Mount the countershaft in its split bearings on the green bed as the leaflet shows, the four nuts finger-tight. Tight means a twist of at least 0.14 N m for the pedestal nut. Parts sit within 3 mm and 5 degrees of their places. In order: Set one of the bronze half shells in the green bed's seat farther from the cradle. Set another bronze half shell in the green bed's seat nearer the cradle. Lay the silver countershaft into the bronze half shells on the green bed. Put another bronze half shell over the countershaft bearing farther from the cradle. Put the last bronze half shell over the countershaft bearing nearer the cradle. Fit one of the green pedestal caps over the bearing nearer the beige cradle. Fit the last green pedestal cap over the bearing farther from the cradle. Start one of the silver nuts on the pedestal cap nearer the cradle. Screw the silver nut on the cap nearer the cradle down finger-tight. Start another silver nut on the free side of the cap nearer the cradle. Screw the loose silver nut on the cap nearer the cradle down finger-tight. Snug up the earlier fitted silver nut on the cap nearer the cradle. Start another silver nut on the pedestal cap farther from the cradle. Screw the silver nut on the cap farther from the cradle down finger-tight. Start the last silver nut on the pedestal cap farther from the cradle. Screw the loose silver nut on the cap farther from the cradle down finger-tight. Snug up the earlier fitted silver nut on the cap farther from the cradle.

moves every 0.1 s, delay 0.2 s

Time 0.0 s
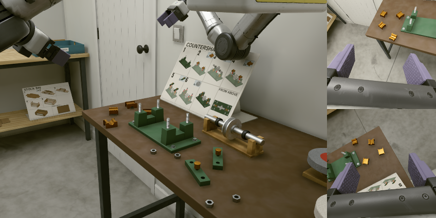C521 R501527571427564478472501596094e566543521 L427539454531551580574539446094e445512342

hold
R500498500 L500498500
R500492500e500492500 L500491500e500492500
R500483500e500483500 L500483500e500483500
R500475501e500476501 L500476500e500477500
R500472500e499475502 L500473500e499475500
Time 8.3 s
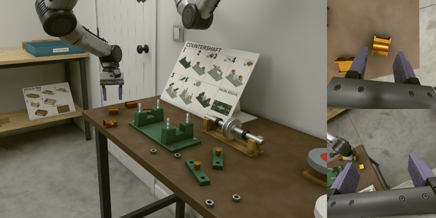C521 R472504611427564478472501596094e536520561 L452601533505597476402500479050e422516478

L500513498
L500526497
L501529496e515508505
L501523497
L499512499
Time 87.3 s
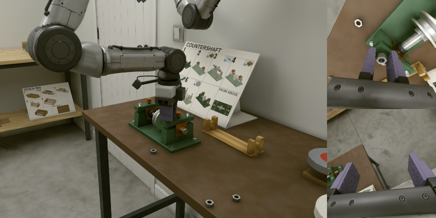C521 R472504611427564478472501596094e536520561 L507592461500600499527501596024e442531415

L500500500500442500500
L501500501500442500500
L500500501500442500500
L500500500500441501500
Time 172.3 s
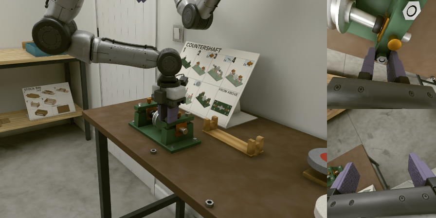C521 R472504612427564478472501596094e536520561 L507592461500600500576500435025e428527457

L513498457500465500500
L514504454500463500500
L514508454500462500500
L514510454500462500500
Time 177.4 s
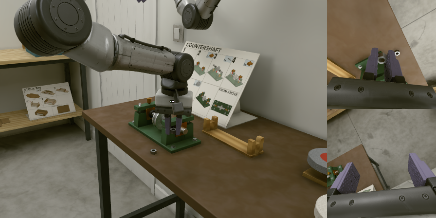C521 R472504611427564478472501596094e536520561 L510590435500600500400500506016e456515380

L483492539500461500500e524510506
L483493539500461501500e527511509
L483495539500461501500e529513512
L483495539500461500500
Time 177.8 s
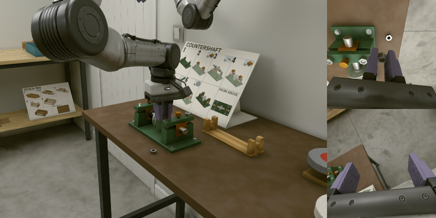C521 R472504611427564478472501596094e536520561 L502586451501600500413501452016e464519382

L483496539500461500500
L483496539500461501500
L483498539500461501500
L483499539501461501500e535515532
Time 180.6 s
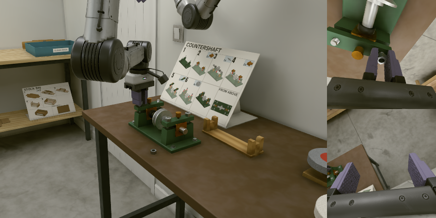C521 R472504611427564478472501596094e536520561 L482592496500600500424500435016e464537416

L501500500500558500500
L501500500500558500500e460491524
L501500500500558500500
L501500500500559500500
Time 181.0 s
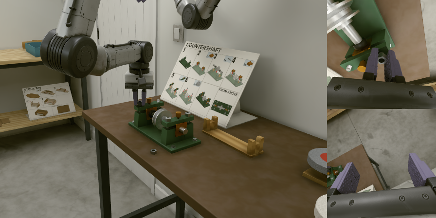C521 R472504612427564478472501596094e536520561 L482592496500600500401500513016e446535423

L501500500500559500500
L501500500500558500500
L500500500500558500500
L500500500500558500500
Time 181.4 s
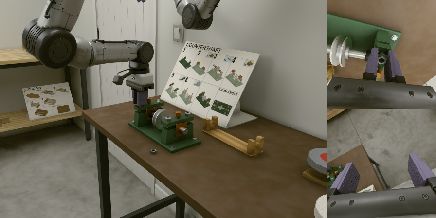C521 R472504611427564478472501596094e536520561 L483592496500600500444500583016e432531434

L500500500500558500500
L500500500500558500500
L500500500500559500500
L500500500500559500500
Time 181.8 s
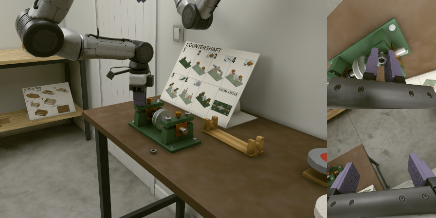C521 R472504611427564478472501596094e536520561 L483592495500600500523500597016e422525445

L500500500500558500500
L500500500500558500500
L500500500500558500500
L500500500500558500500
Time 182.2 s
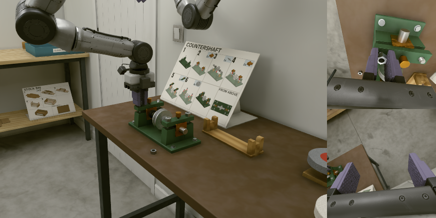C521 R472504611427564478472501596094e536520561 L483592495500600500588500547016e415519457

L500500500500558500500
L500500501500559500500
L500500501500559500500
L500500501500555500500
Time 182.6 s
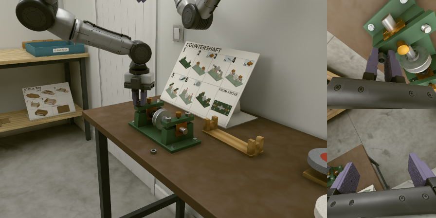C521 R472504612427564478472501596094e536520561 L482592495500600500594500467016e412511472

L500500501500535500500
hold
L500500500501502500500
hold
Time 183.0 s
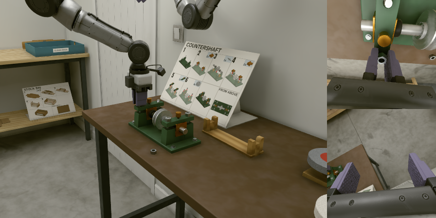C521 R472504612427564478472501596094e536520561 L482592495500600500549500413016e414502488

hold
L500500500500499500510
L500500500500499500508
hold
hold
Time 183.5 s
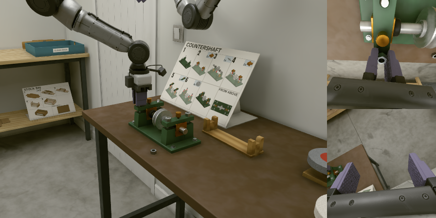C521 R472504611427564478472501596094e536520561 L482592495500600500547500412016e414502488

hold
hold
L500499500500497500500
L500499500500477500500
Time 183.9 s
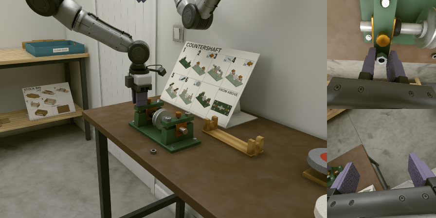C521 R472504611427564478472501596094e536520561 L482592495500600500548500412024e413502488

L501500500500455500500
L501501499500444500500
L500500500500442500500
L499500501500442500500
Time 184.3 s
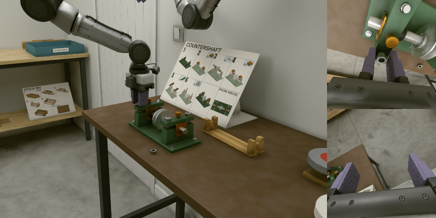C521 R472504611427564478472501596094e536520561 L483592495500600500579500439024e412506481

L500500500500442500500
L500500500501442500500
L500500500501441500500
L500500500500441500500
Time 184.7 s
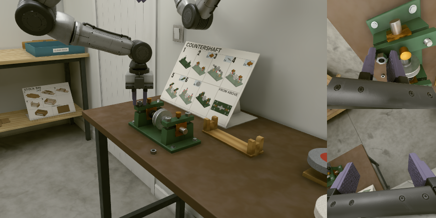C521 R472504612427564478472501596094e536520561 L482592496500600500598500518024e413514465

L501500500500442500500
L500501500500442501500
L500501499500442500500
L500500500500441500500
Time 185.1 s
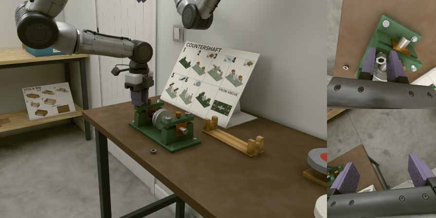C521 R472504612427564478472501596094e536520561 L482592496500600500553500585024e418522451

L500500500500441500500
L501500500500442500500
L501500500500442501500
L500500500500442501500
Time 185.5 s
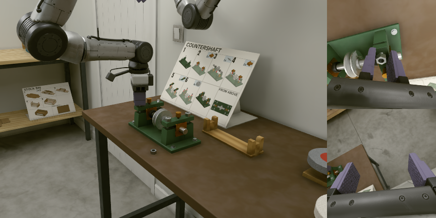C521 R472504612427564478472501596094e536520561 L482592495501600499472501596024e426528439

L500500500501442500500
L500500500501442500500
L501500500500442500500
L501500501500441500500
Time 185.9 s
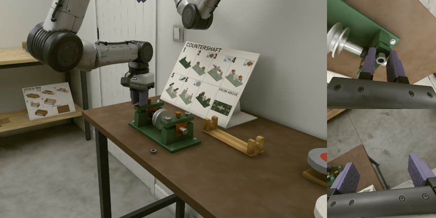C521 R472504611427564478472501596094e536520561 L482592495500600500410500543024e438533428

L500500500500441501500
L500500500500442501500
L500500500500442500500
L500500500500442500500e547502488
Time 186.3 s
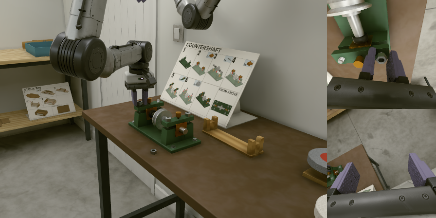C521 R472504611427564478472501596094e536520561 L482592496500600500408500461024e454536419

L501500500500442500500
L500500501500442501500
L501500500500442501500
L500500500500442501500e556493503
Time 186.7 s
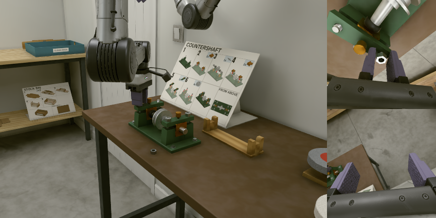C521 R472504612427564478472501596094e536520561 L482592495501600500467500406024e474537415

L500499500500446500500
L500499500500465500500
L501500500500486501500
L499500500
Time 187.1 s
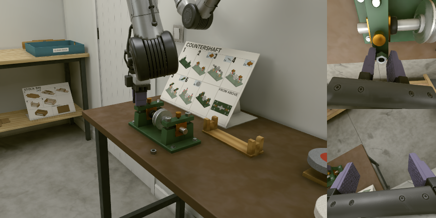C521 R472504611427564478472501596094e536520561 L482592495501600500543499410024e497535416

L500500501501501500476
hold
L500500500500500500500
hold
